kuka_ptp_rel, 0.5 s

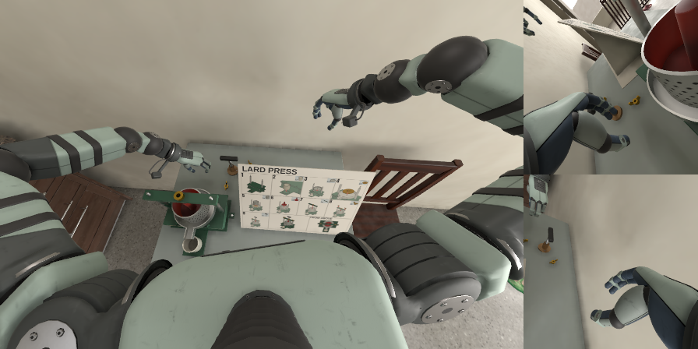R joints 144 65 56 126 59 -5 -52, 449 -238 349, 0 0 -100, 91 42 0, 41, tips 13 13 105, 20 66 106, 6 65 105, -8 34 55. L joints 104 45 44 95 23 -29 -123, 463 190 122, 1 1 -100, 2 100 1, 38, tips 12 -14 105, 20 -65 105, 6 -65 105, -8 -34 56. Torso joints 826. Base. Head -8 64. Camera 115 -9 738, 43 -6 -90, -14 -99 0

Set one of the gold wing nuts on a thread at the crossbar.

R: PTP_REL {A1 0.20, A2 -0.01, A3 0.10, A4 0.13, A5 0.16, A6 -0.11, A7 0.18}
R: GRIP(40.7)
L: PTP_REL {A1 -8.68, A2 -16.47, A3 -0.39, A4 -7.08, A5 -1.44, A6 -4.02, A7 -11.60}
L: GRIP(38.6)
